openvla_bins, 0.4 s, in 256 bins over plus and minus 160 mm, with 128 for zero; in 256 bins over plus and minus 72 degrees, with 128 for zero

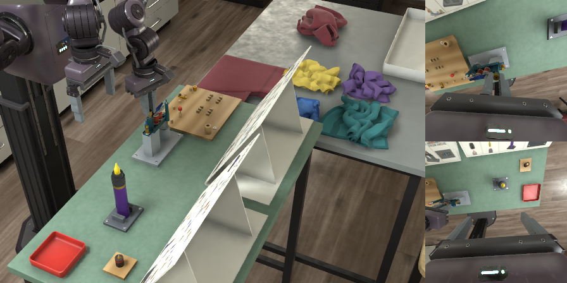R -272 -90 1243, -1 77 64, -44 57 -69, 110. L -177 -91 1498, 0 77 64, -71 45 -54, 12. Base. Camera 1047, 0 -77 -63

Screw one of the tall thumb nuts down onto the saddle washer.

128 128 128 128 128 128 255 128 131 131 128 129 129 6 128 128 128
